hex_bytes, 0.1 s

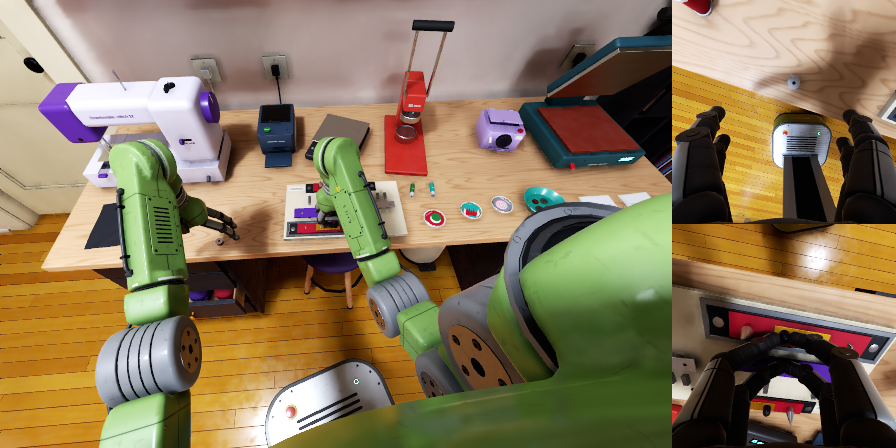R -5 646 445, -3 99 10, -97 0 -26, 7, tips 19 -11 145, 18 12 145, -18 5 143, -18 -5 143. L -323 590 341, 0 100 0, 93 0 37, 126, tips 18 74 147, 18 -74 147, -18 -74 147, -18 74 147. Camera 685, 0 84 55, 100 0 0

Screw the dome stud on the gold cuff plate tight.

8027D6801848801AB9FFF800800800800800800800800800800800800800800800800800800000800800800800800800800800800800800800
